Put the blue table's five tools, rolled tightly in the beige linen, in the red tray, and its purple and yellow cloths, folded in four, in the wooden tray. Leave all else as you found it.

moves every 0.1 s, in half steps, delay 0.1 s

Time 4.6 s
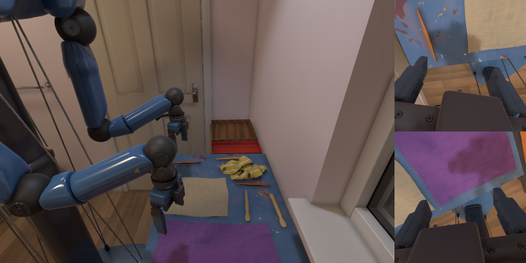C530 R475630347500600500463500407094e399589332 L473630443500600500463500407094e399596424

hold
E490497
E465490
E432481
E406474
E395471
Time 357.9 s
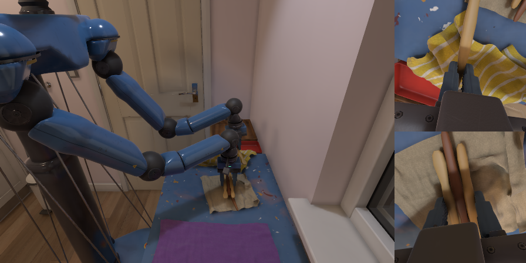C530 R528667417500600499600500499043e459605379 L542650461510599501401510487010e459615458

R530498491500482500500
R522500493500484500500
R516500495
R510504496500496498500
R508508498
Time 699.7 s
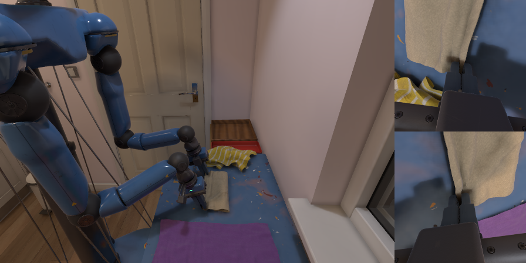C530 R498671390534594498594466494006e409626352 L502669438534594499406534504006e405627457

L502512500
L502506500
hold
hold
hold
R498504500 L498504500
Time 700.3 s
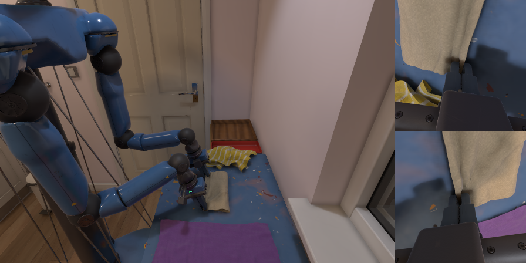C530 R498671390534594498594466494006e409626352 L502671438534594499406534504006e405627457

R498508500500500500510 L498508500500500500510
R498506498
R498502500500500500507 L500500500500500500507
R500500500
hold
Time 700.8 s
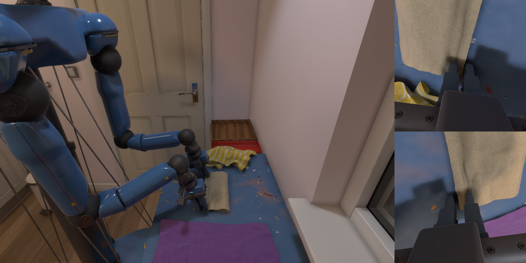C530 R498672390534594498594466494016e409626352 L502672438534594499406534504016e405627457

hold
L498500500
R496500500 L494500500
R492500500 L490500500
R486498501 L486498501
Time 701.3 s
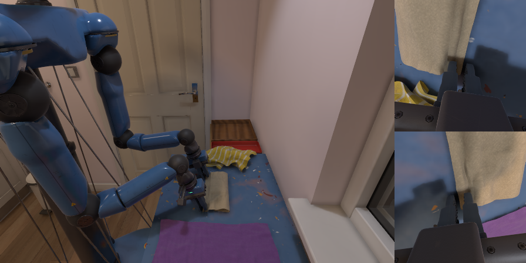C530 R497672390534594498594466494013e408626352 L501672438533594499406534504013e404626457

R482498501 L482498501
R482498501 L482498501
R484496501500500498497 L486496501500500500504
R486486501500500496500 L490488500500500502500
R490474500500500494500 L494478500500500504507
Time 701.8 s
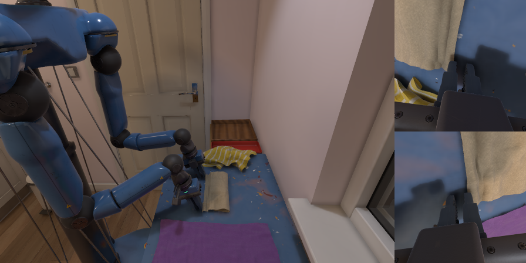C530 R492670390536593498593464494013e404627350 L497670438533594499406533504013e400626458

R492468502500500492500 L496468498500500504500
R494468504500500490497 L500462498500500506513
R496478510497500482500 L506466492500502510500
R501488520497502472500 L515470483501502516514
R503492532499504468500 L529474471503502518500
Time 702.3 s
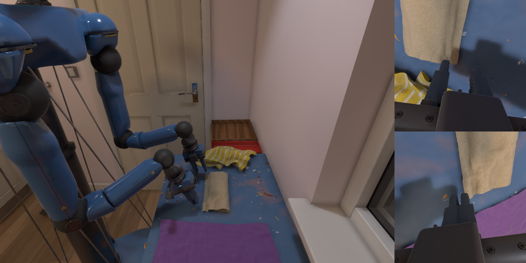C530 R491663394552585496585447494004e400626347 L499661435523597499403523505047e409627456

R504492544499504468497 L538476462503502518513
R505492558499502468500 L542482460501504518500
R505494562499502472500 L540488460499504518510
R504496540499500484500 L536494462501502514500
R501498512500500494500 L532498465500500510509
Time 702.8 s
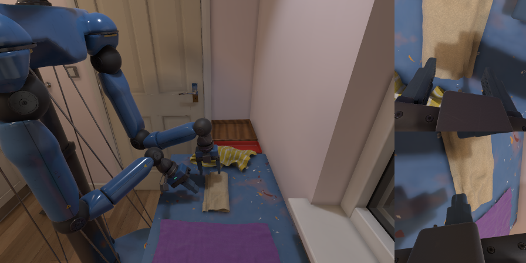C530 R492662406570571493571430493000e402627347 L509657425509600500401509508069e431623449

L531502467500502510500
L530504465500502508509
L530508465500502508500
L529510469500502508500
L517506483
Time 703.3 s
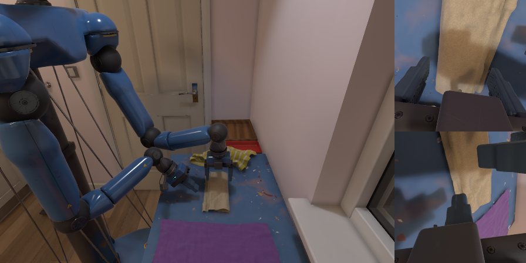C530 R492662406571571493570429493000e401627347 L517659416500600501400500509088e444618443

L506500496
hold
hold
R517502519500498494500 L500504498500498500496
R534506537497498486500 L502510498500498500492
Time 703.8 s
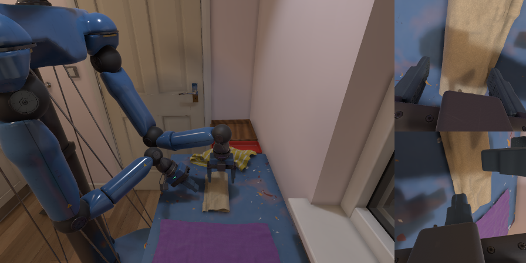C530 R494662408572569494569428494000e402627348 L518660415500600500400500509088e445617442

R536508538497500484500 L502512498500498500500
R531508533499498484500 L502512500
R525508521499498482500 L502506500500498500500
R517508513499498484500
R510512506 L498498498
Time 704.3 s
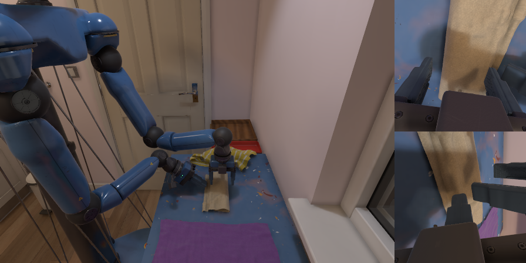C530 R502665415582557494557418496000e407626354 L519662415500600500400500507080e445617442

R506516500500500496500
R504518500
R502516502
R502514500
R500512498
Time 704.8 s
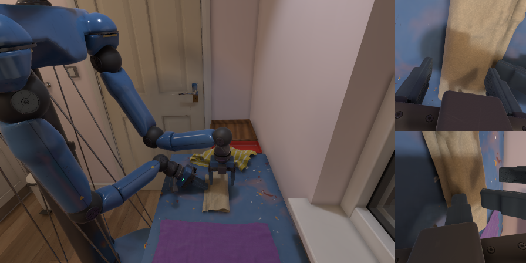C530 R503669415583555493555417496000e407626355 L518662415500600500400500507080e445617442

R498510500
R498510500 L500502500
R500508500 L500510500
R500506500 L500520500
L500524500
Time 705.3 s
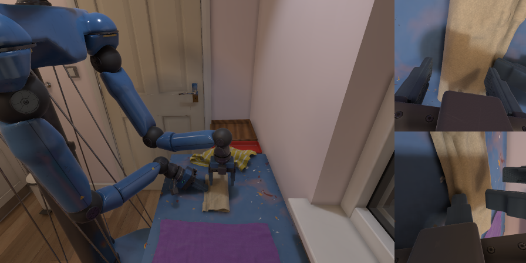C530 R503671415583555494555417496000e407626355 L518664414500600501400500507080e445617442

R500506500500500502500 L500522500
L500518502
L500516502
L502516500
L502514500
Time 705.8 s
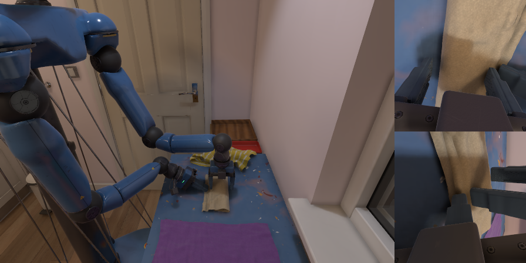C530 R503671415583555494555417496000e408626356 L518670415500600501400500507080e444618442

L500512500
L500510500
L500508500
L500508500
hold
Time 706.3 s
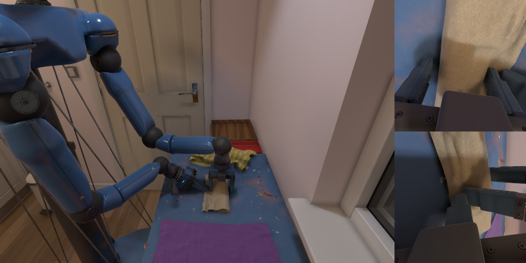C530 R503671416583555494555417496000e408626356 L518673414500600501400500507080e444618443

hold
hold
hold
L502500502500500500497
hold
hold
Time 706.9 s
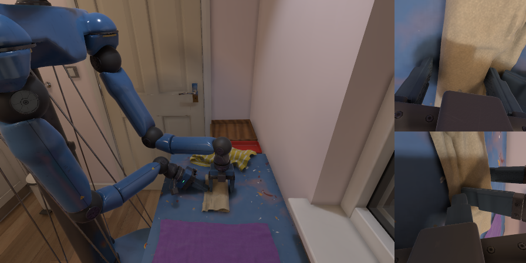C530 R503671416583555494555417496000e408626356 L518672415500600501400500507080e444618443

L502500500500500500497
R500506498
L502500500500500500497
L502500500
L502500500500500500497
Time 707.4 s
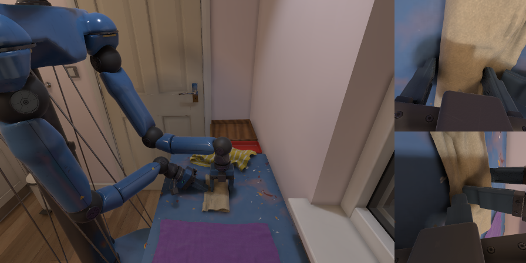C530 R503671416583555494555417496000e408626356 L518672415499600501400499507071e444618442

L502500500
L502500500500500498497
hold
L502500500500500500496
hold
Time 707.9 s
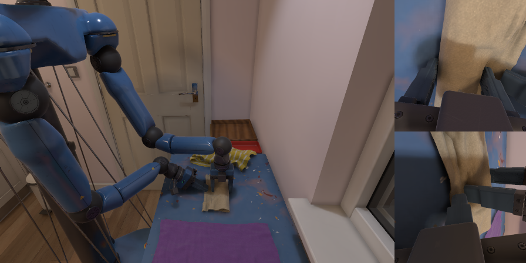C530 R503671416583555494555417496000e408626356 L518672415500600501400500507062e444618442

L506502500500500500497
hold
L508502500500500498497
L508502500
L508500500498500498497
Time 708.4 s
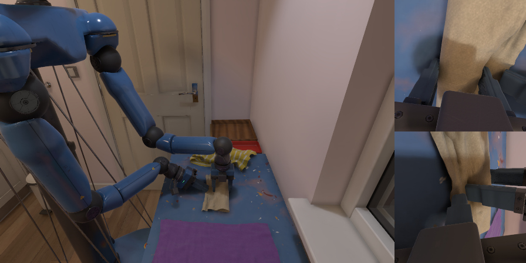C530 R503671416583555494555416496000e408626356 L519673415499600501400499507058e445617442

L508500500
L508500500500500500497
hold
L506502500500500498497
hold
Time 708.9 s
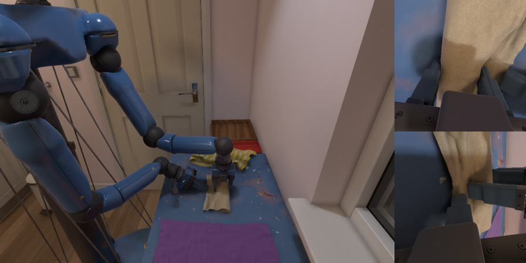C530 R503671416583555494555416495000e408626356 L519672415499600500400499508053e445617442

L506500500500500498497
hold
L502500500500498500497
hold
hold
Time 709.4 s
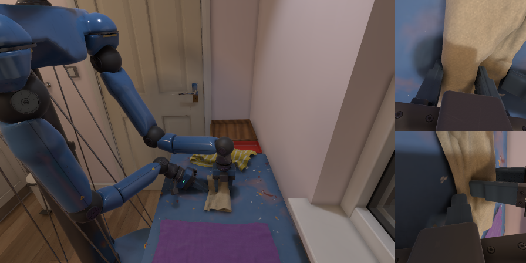C530 R503672415583555494555417496000e408626356 L520672415499600500400499507047e446617442

hold
hold
hold
L500500500500500500503
hold
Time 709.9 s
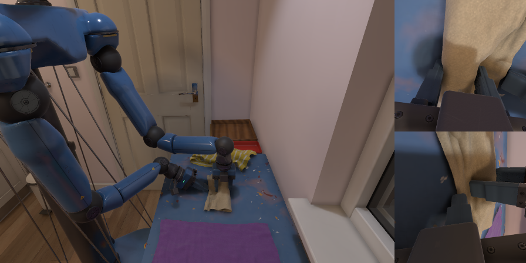C530 R503672415583555494555417496000e408626356 L520672415499600500400499507047e446617442

hold
hold
hold
L500500500500500500497
hold
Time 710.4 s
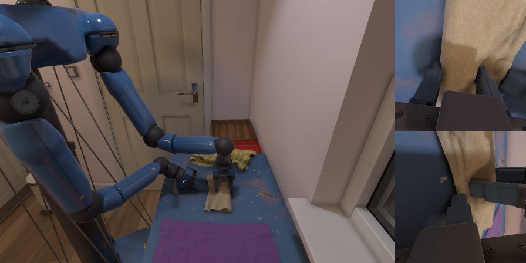C530 R503672415583555494555417496000e408626356 L520672415499600500400499507050e446617442

hold
R498496500 L498500500500500500497
R496490500 L496500500
R498486500 L494500500500500500497
R500488500 L494500500
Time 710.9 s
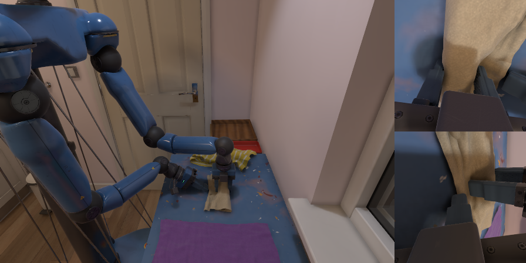C530 R502670415583556494556417496000e407626355 L520673415499600500400499507043e445617442

R504488500 L494500500500500500497
R510488500
R518490497 L496500500500500500497
R520490497 L496500500
R512494499 L498500500500500500497
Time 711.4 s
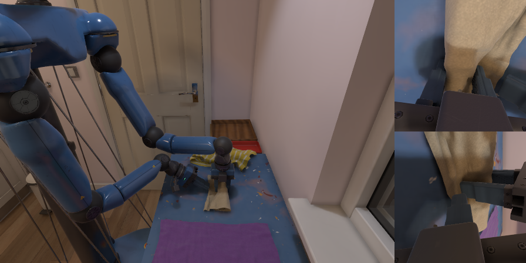C530 R505667415583556494556417496000e408626356 L519672415500600500400500507040e444618443

R504498500
hold
hold
hold
R504502500 L502500500500500500503
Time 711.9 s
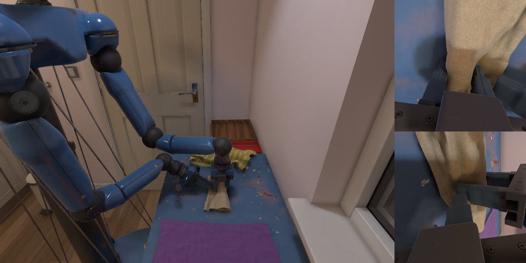C530 R506667415583556494556417496000e409626356 L518672415500600500400500507037e444618443

R508506500 L502500500500500500504
R508506502 L502498500500502500500
R506506502 L502498500
R502510500 L502500500
R500512500
